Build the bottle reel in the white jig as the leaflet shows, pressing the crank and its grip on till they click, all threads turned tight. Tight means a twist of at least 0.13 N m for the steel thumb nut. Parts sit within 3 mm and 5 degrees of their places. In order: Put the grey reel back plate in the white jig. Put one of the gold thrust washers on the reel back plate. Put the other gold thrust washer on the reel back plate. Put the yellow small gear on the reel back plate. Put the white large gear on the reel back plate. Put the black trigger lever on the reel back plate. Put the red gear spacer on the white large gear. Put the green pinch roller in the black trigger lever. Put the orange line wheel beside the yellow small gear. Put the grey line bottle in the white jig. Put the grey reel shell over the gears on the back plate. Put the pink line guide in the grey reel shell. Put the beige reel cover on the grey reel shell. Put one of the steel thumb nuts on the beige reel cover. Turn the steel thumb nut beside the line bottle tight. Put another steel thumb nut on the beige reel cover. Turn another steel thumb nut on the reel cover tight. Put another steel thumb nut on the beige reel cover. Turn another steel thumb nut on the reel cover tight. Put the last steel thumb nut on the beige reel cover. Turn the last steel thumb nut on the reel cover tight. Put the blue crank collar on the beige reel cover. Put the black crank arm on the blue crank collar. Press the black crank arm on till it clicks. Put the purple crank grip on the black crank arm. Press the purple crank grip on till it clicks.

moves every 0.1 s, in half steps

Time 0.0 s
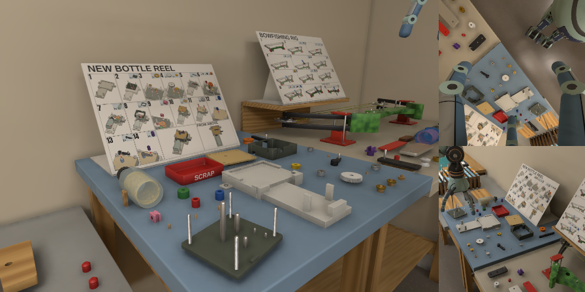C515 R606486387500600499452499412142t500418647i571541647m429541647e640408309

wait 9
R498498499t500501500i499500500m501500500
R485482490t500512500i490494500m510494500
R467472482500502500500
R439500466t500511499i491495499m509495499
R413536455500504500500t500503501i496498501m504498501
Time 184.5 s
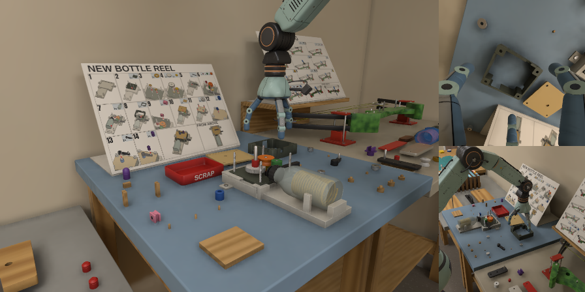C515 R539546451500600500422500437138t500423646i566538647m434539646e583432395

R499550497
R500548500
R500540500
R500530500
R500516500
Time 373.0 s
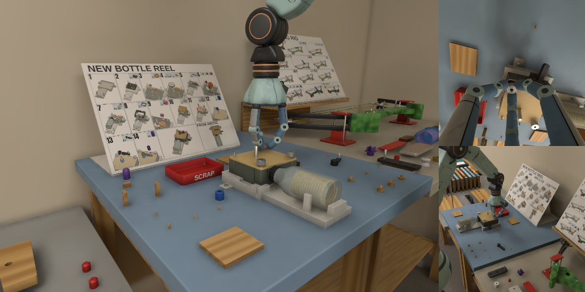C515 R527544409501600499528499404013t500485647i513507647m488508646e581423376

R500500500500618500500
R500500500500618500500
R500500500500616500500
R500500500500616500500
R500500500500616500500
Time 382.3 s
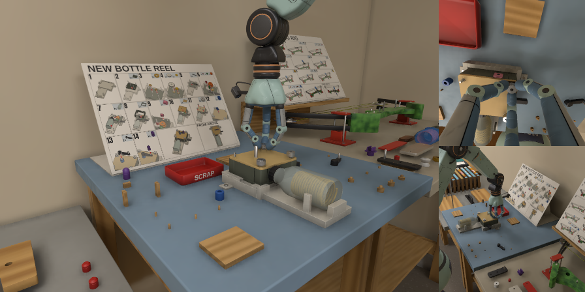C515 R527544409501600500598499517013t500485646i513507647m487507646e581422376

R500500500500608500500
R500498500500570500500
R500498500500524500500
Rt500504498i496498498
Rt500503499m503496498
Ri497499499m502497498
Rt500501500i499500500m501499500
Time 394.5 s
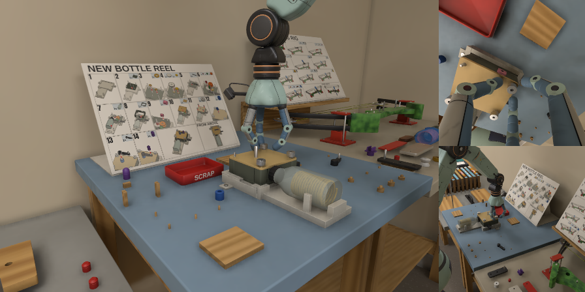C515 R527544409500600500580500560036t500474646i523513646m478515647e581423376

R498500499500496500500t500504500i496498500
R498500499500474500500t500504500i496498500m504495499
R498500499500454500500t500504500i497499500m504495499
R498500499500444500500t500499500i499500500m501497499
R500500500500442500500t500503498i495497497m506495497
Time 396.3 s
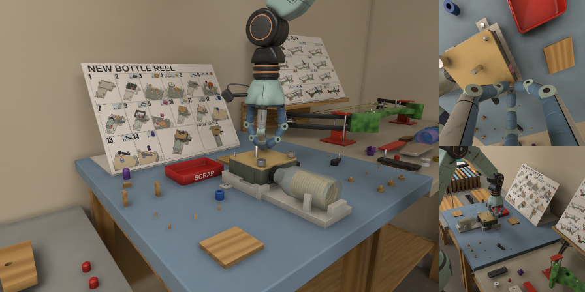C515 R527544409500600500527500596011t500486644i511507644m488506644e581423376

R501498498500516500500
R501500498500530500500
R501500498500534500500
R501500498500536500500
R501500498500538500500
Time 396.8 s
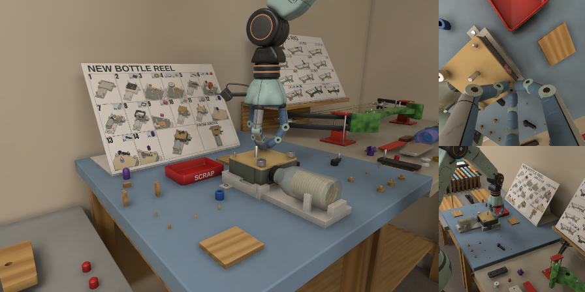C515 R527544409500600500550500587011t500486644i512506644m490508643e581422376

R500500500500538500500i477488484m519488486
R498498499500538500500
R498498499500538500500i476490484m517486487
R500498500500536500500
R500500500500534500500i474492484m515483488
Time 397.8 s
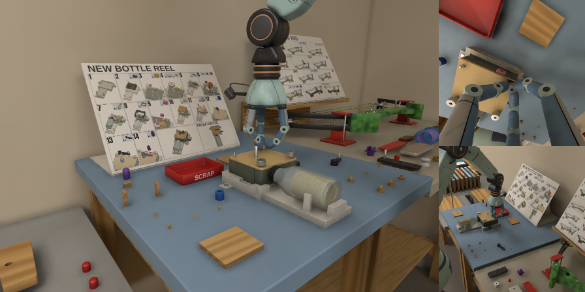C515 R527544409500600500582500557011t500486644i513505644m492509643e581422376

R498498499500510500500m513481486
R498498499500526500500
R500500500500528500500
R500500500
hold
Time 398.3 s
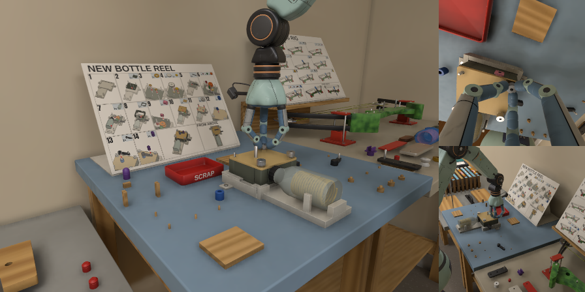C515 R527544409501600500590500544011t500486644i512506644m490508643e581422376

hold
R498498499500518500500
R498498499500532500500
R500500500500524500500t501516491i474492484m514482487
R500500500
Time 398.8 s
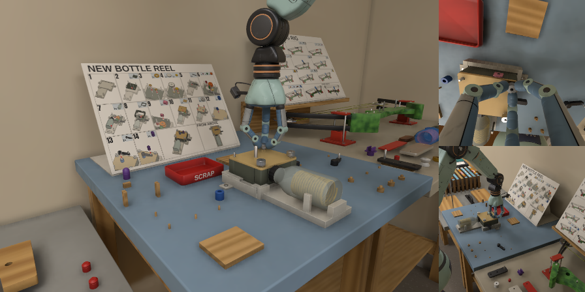C515 R527544409501600500595500532011t500486644i512506644m490507643e581422375

hold
Rt501514492i474491483m517490488
Rt501511494i480492488m514493492
R500498500500498500500t500504498i493497496m505498497
R500498500500496500500t500499500i501500500m499500500
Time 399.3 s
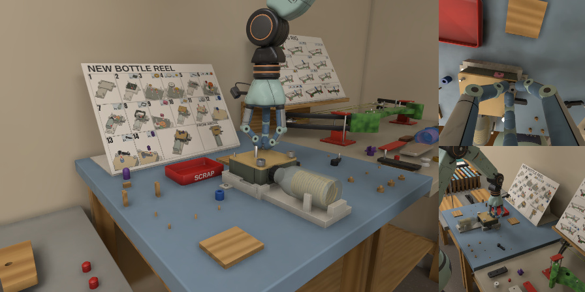C515 R527544409501600500595499532012t500486644i513508645m487502643e581422375

R500498500500496500500t500497500i502502500m497501500
R500500500t500495500i503503500m496502500
Rt500491501i506504500m493507501
Rt500492502i507504501m494508503
Rm495507503
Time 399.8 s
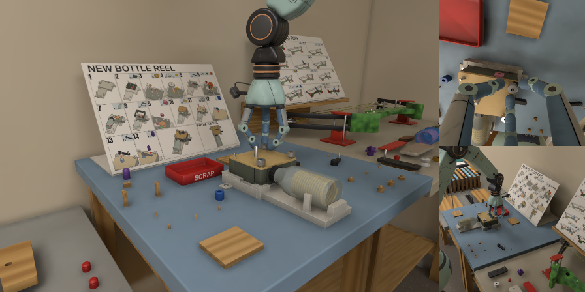C515 R527544409501600500594499533029t500477645i520512646m480509645e581422375

Ri503501501m497505502
Rt500503501i498498501m503500501
hold
R500500500500494500500i496498500m504498500
R500500500500464500500t500504500i495497500m504498500
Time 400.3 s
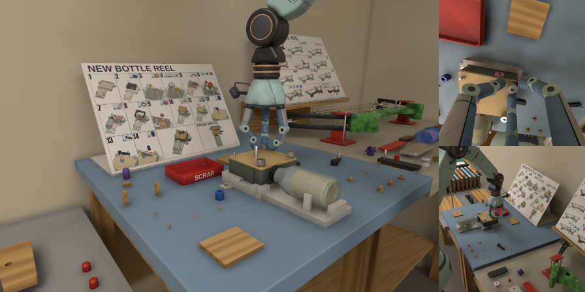C515 R527544409501600500592500538026t500479647i519511647m482510647e581422375

R500500500500432500500t500505498i493496497m507496497
R500500500500418500500t500502500i498499500m502499500
R499500502500414500500t500507497i491495495m510495495
R499500502500416500500t500513494i483490490m517491490
R500500500500422500500t500516492i480488487m520489487
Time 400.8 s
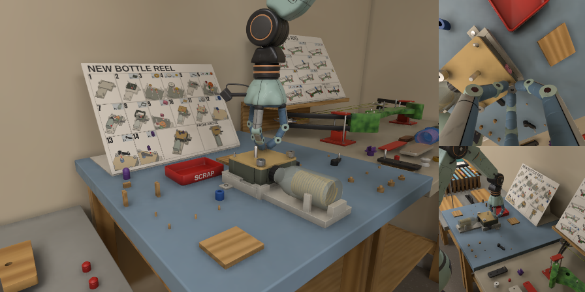C515 R527544409500600500540500592012t500486644i512508644m488505644e581423376

R500498500500452500500t500496502i503501502m496504502
R500498500498482499500t500494503i505501503m495506503
Rt500493503i506500503m495508503
R500500500500500500500t500497502m497505502
Rt500505500i496497500m504498500
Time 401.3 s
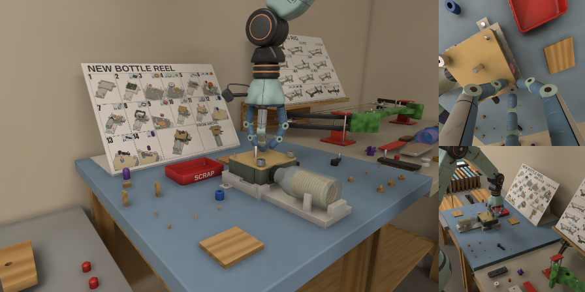C515 R527544409501600499526501597023t500480647i517509647m483511647e581423376

Rt500507499i494497499
R500502500t500507499i494497499
Rt500506500i498500499m505497500
Rt500505498i492496496m506496497
Rt500515491i479488487m519489488
Rt500524484i469482476m529483476
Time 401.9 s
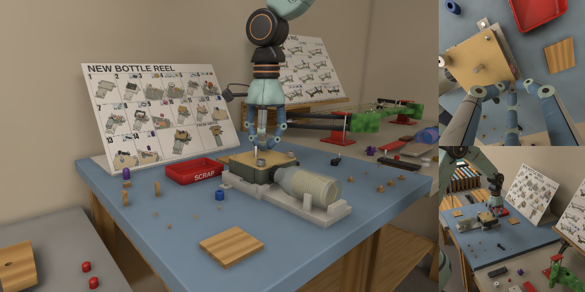C515 R527544409501600499526501597012t500487647i513508647m488507647e581423376

Rt500520487i473484480m525485481
Rt500518489i476485483m522487484
Rm523489485
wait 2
R500500500500502500500
R500500500500516500500
R500500500500530500500
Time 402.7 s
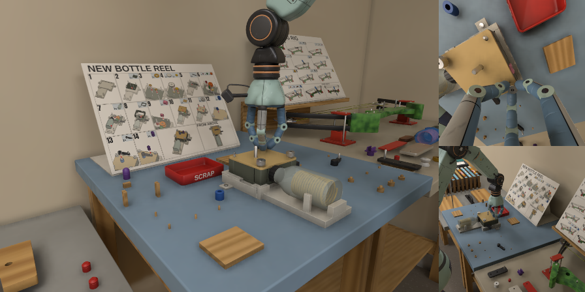C515 R527545409501600499531500595011t500488646i513507647m489507646e581423376

R500500500500536500500
R500500500500536500500
R500500500500536500500
R500500500500536500500t500519489i471487481m521486484
R499500502500536500500t500522487i468486477m523484481
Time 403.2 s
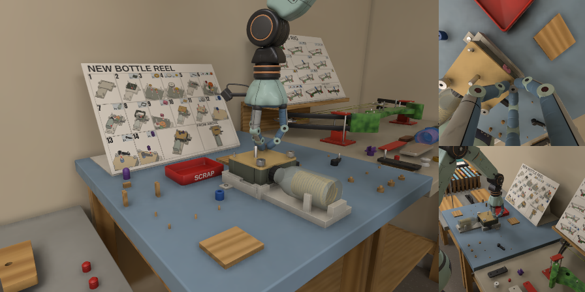C515 R527545409500600499561500579011t500488646i516504647m492509645e581423376

R499500502500538500500t500524484i464486473m524481478
R499500502500538500500t500525483i462486471m525480477
R499498502500534500500i462488472m524478478
R499498502500520500500t501524484m523477477
Rt501524485i463490473m523475477
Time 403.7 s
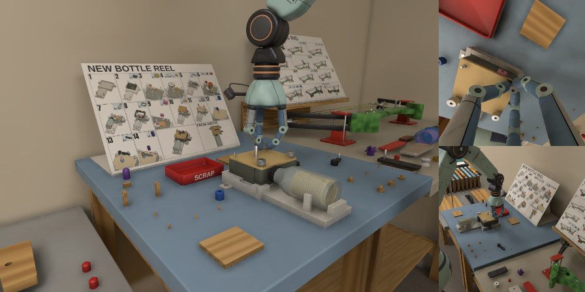C515 R527545409500600500582500557010t500489645i515501646m493511645e581423376

hold
R502498501498500499500t501524485i462492473m523474476
hold
Rt501524485i462493473m523472476
R501498498500502500500t501524485
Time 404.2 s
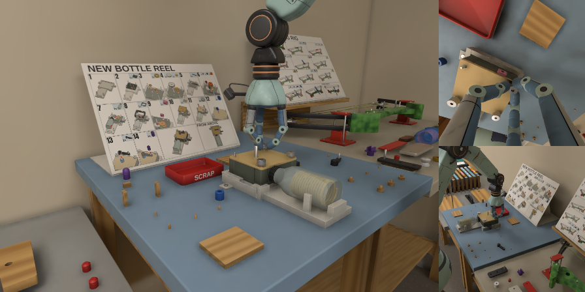C515 R527545409500600499582500557010t500489645i514501646m492511645e581423376

R501498498500518500500t501524484i461494472m522471475
R500498500500530500500t501524485i461495473
R500500500500522500500t501524484m522470474
Rt502524484i462497474
Rt502524484m522468474
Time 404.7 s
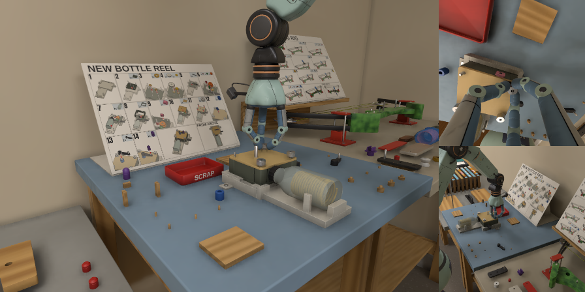C515 R527545409500600499589500545009t500488645i513501645m492511646e581423376

Rt502524484i462498474
Rt501519489i469496480m520475480
R501500498500498500500t500507497i490498496m507492496
R501500498500496500500t500499500i501500500m499500500
Rt500497500i502502500m497501500
R500500500500498500500t500495500i503503500m495502500
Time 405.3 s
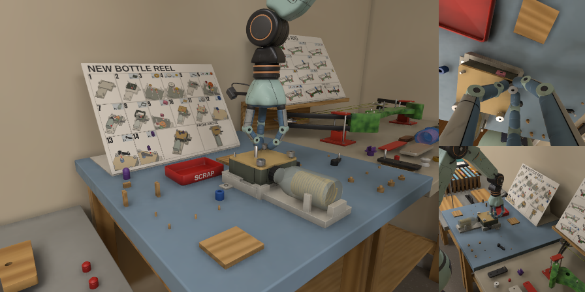C515 R527545409500600499588500547015t500486646i516501646m490513646e581423376

Rt500488500i508509500m487503500
Ri509511500m488501501
Ri505509500
Ri501505500m496499500
Rt500504501i495500501m502496501
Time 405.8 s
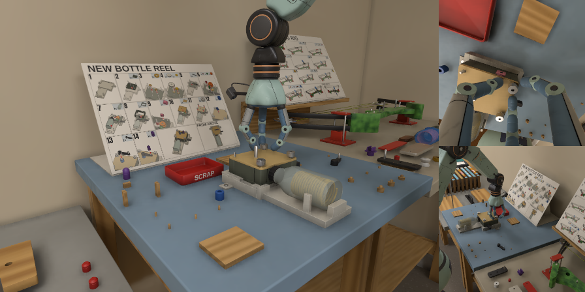C515 R527544409500600499588500547035t500474646i523512646m479514646e581423376

Rt500504500i496499500m503497500
R500500500500496500500t500504500i496498500m503497500
R500500500500470500500t500505500i495497500m504497500
R502500501500444500500t500506498i491495497m508495497
R502500501500432500500t500515493i480489489m519489489
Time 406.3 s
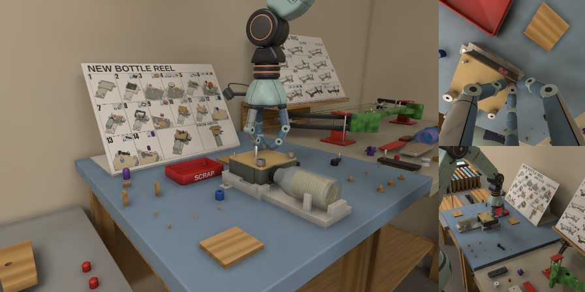C515 R527544409500600499571500570017t500483645i514508646m486508645e581423376

R500500500500430500500t500524487i471483479m529483479
R500498500500430500500t500518491i477487484m522488485
R500498500500436500500t500513494i483489489m518492490
R500498500500460500500t500510496i487490492m515496493
Rt500507497i491490494m513500495
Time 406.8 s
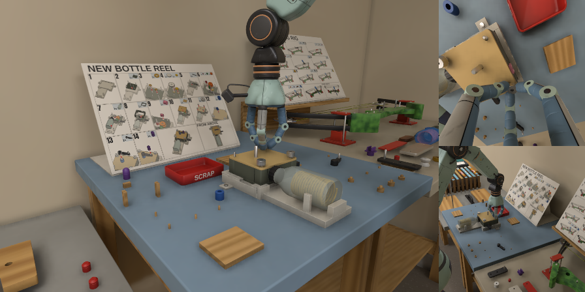C515 R527544409501600499527501596011t500487644i511510644m488503644e581423376

Rt500503499i496491497m509503498
Rt500502499i498492498m507504499
Rt500503498i496490496m508503497
Rt500512494i485485489m518497490
Rt500520487i475480478m528490480
Rt500521486i473479476m528490479
Rt500520487
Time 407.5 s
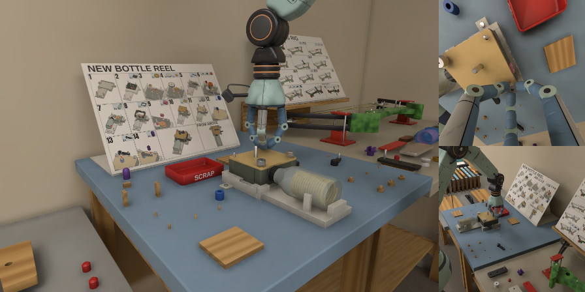C515 R527544409501600499528501596010t500487644i512509645m490504643e581423376

hold
Ri474478477m527492481
hold
R497498501500502500500
R497498501500514500500
R499498502500528500500i474478476m528493480
R499498502500536500500
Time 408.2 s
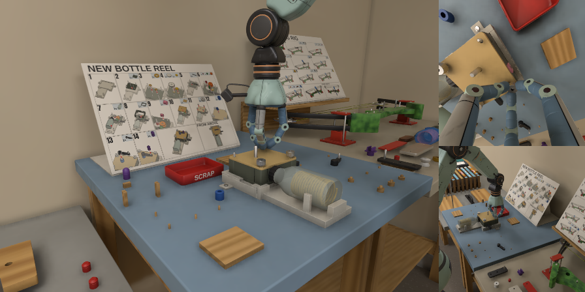C515 R527544409501600499541500591010t500487644i513507645m491505643e581423376

R497498501500538500500
R497498501500536500500
R497498501500536500500i471481477m525491482
R497498501500538500500
R499498502500538500500t500519488i469484476m522489483
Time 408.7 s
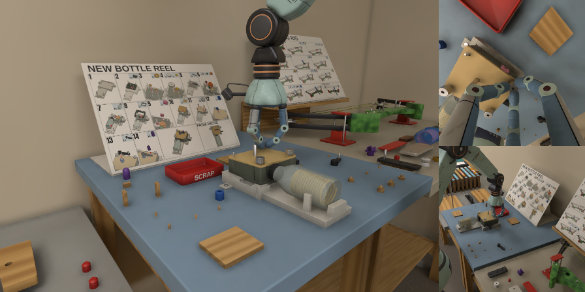C515 R527544409501600499570500571011t500488643i518503645m495508642e581423376

R499500502500536500500i467485475m520488484
R498498503500534500500i466487475
R498498503500522500500i465489475m518487485
Ri463489473m517485485
hold
Rt501519489i463491474m517483485
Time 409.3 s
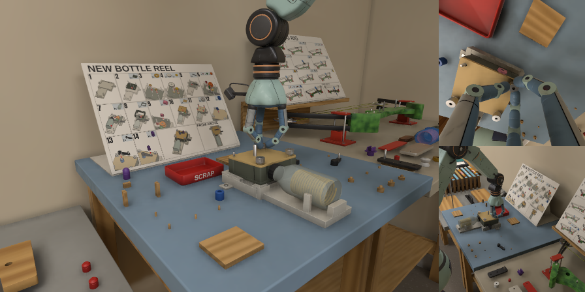C515 R527544409501600499582500557011t500488643i518502645m496510642e581423376

Rt501515492i471489481m514488489
R501498503500498500500t500505498i489497496m505495497
R501498503500496500500t500499500i503500501m502500499
R499498502500496500500t500497500i505503501m500501499
Rt500496499i506503500m499502498
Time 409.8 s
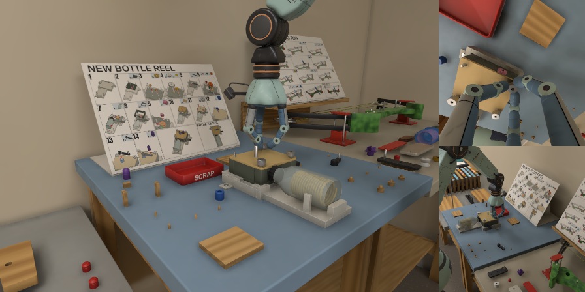C515 R527544409501600499581500558014t500486644i517501645m492511644e581423376

Rt500491501i506507501m491503500
Ri503508501m487503502
Rt500494502i501507501m487501503
Rt500497502i500505501m493500502
Rt500502501i495500500m501497501
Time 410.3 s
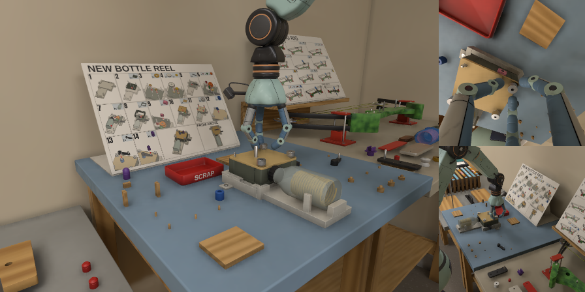C515 R527544409501600499581500558033t500476646i522511646m478514646e581423376

Rt500504501m503497501
R501500498500496500500t500505500
R501500498502474501500t500504500i496498500m504497500
R500502500502452501500t500504499i496498499m505497498
R500502500500444500500t500512495i486492493m515491492
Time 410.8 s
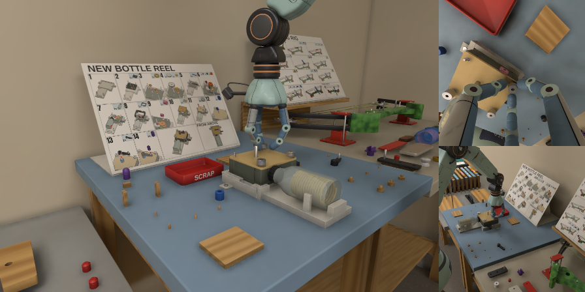C515 R527544409500600500569500573021t500482646i516509646m483510647e581422376

R500500500500442500500t500504498i496498498m505497497
R501500498501442498500t500508496i488493494m511494495
R501500498501446498500t500495502i503501502m497503503
R501500498500466500500m496504503
Rt500494503i504500502m496505503
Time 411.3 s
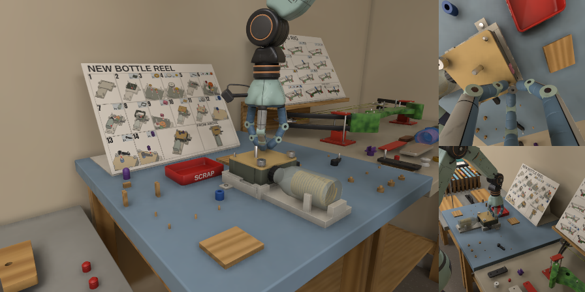C515 R527544409501600500528500596018t500483646i515509646m485507646e581422375

R500500500t500498501i503500501
Ri501500500m500501500
Rt500506500i495497500m505497500
R499500502
Rt500506500m505497500
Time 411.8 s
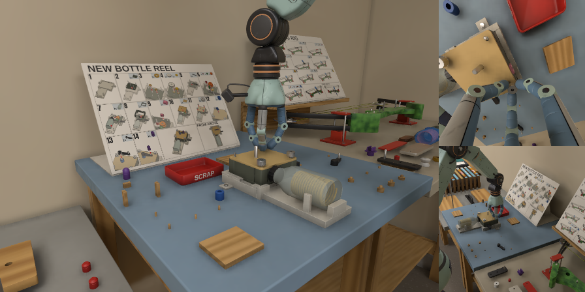C515 R527544409500600500527500596015t500486647i514508648m486508648e581422375

Rt500502499i498499499m502499499
Rt500511494i486492491m514492491
Rt500520488i474485481m526485481
R499500502500502500500t500527482i467481472m533481472
R499500502500514500500t500526483i468481473
R500500500500528500500m532484475
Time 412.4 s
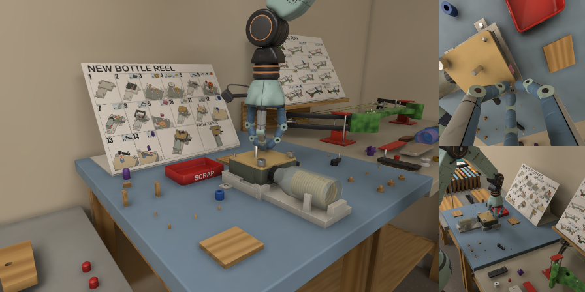C515 R527545409501600500529500596010t500488646i512507646m488504646e581423376

R500498500500536500500m531486476
R499498502500538500500i467482474
R499498502500538500500
R499498502500536500500
R499500502500536500500i464486473m527482477
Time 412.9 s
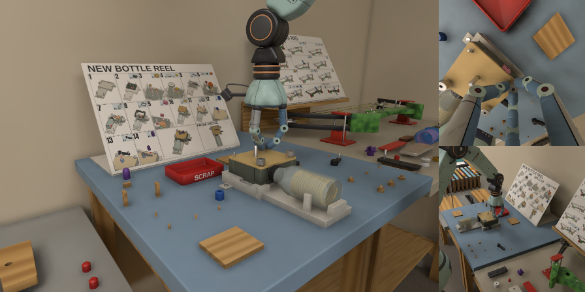C515 R527545409501600500562500578010t500488646i516503647m492508645e581423376

R499500502500536500500
R499498502500536500500i462489472m524480478
R498498503500534500500
R498498503500522500500t501524484i461490471m523478477
Rt501524484i463492474m525476476
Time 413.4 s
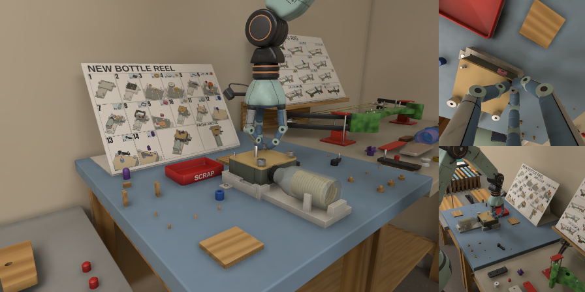C515 R527545409501600500582499557010t500489645i514501645m492511646e581423376

R502498501
Rt501524484i463494474m525474475
R502498501502504501500
R502498501502518501500
R502498501500528500500t501524484i462495474m524473475
